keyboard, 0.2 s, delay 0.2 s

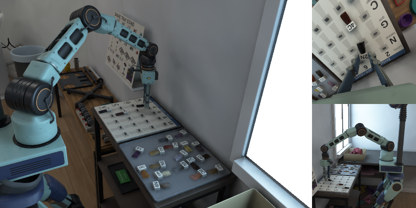R -14 692 1273, -1 100 -1, -14 1 99, 31. Base. Camera 760, 3 48 88, 100 -5 0

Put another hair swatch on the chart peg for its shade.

> a3 f4 w22 q6 x31
